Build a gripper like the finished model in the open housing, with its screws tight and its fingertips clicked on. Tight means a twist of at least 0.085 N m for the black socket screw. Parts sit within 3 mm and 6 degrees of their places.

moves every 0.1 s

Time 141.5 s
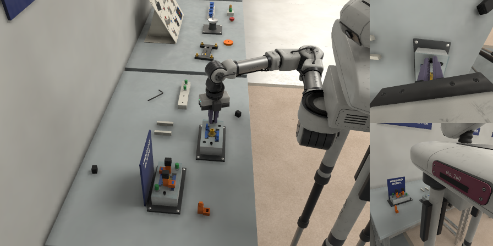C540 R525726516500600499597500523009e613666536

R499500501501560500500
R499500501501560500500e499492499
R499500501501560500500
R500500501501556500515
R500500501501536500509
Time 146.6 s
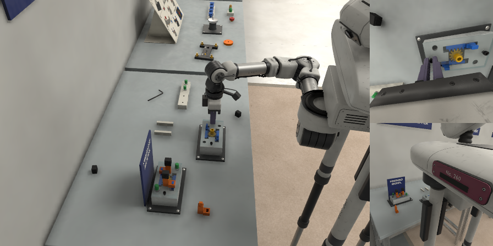C540 R525726516500600500497500400008e612677537

R500500500501557500500
R500500500501559500500
R500500500500560500500
R500500500500560500500
R500500500500560500500e501498500
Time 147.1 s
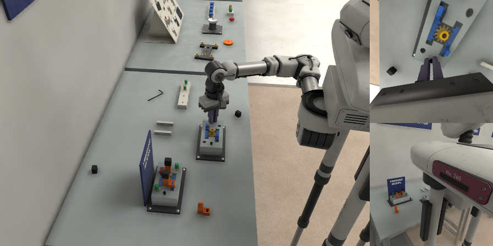C540 R525726516500600500409500459008e612676537

R500500499501559500500
R500500499501559500500
R500500499501559500500
R499500500500560500500
R499500500500560500500e500498500
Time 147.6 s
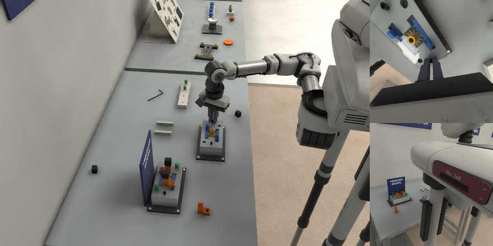C540 R525726516501600500419501558008e612673537

R499500500501560500500
R499500500501559500500
R499500500501559501500
R499500500501560501500
R499500500501560500500e501496500
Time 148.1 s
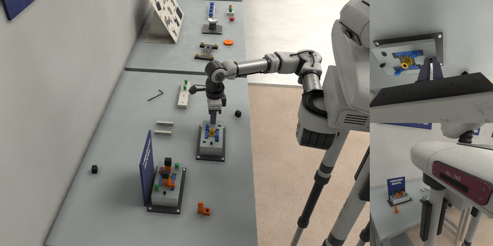C540 R525726516500600500509500600008e613671537

R499500500501560500500
R499500500501559500500
R499500500501559500500
R499500501501560500500
R499500501501560500500
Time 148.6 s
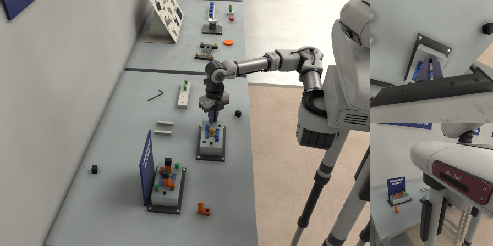C540 R525726516500600499591500543008e613667537

R499500501501560500500e499493499
R499500501501560500500
R499500501501560500500
R499500501501559500500e499492499
R500500501501559500500
